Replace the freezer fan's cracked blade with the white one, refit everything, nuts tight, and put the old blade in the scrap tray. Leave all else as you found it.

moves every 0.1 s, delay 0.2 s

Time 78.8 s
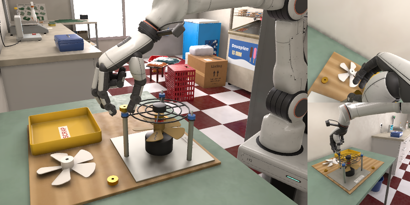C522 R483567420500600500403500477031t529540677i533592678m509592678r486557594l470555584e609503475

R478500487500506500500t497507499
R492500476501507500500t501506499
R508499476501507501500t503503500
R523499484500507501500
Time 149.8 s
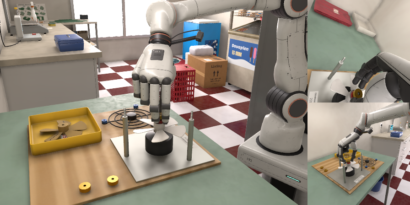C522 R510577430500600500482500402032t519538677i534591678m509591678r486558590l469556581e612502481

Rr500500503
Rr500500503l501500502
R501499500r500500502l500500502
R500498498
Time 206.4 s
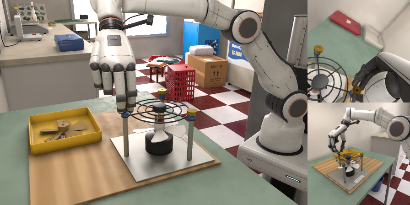C522 R485566421501600500517500401017t521547676i534584678m508586678r486561579l469560572e573521473

Rt500498500i500503500m500503500
Rt500497500i500504500m500504500
R497499496
R492500491i500504500r500497504l500499502
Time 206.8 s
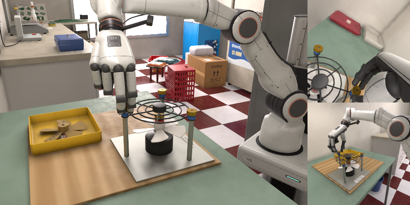C522 R485567421501600500517500401023t521544676i534587678m508589677r486561579l469560572e573521473

R501501493t501499500r500497509l501497508
R519500499l501497507
R527497494499500501500r500501505l501498505
R522497481t503505499r500500502
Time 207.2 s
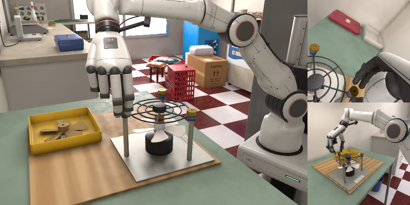C522 R484567419502600501517501401032t519538677i534592678m508591678r486558586l469557577e571523471

R507499473
R491499472t499508498
R478500487t497507499
R473501504t495502499
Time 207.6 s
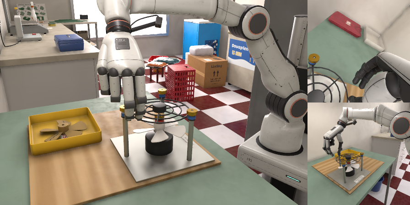C522 R490567411501600501517500401030t526540677i534592678m508591678r486558589l469556580e578517470

R481500520t498498500m501500500r500500502l501500502
R495500529t498494501
R512499526t500492502
R525498516t504491503
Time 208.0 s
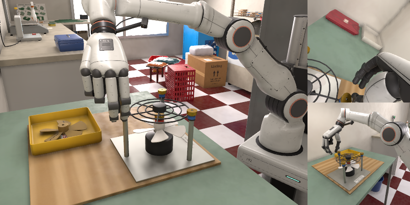C522 R481567413501600500517500401022t519548674i534592678m509592678r486558590l470556581e567526468

R528498498t507496502
R523498481t508501501
R508500473t506505499
R492499473t502508499
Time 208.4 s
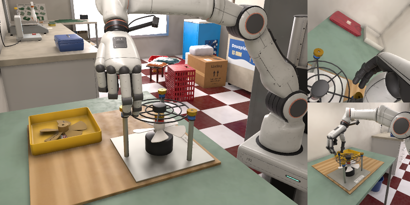C522 R489567417501600500517500401037t521533678i534592678m509592678r486558591l470556582e577518472

R478500487t498508498
R473500504t493505499
R480500520t493501499
R493501530t493495501
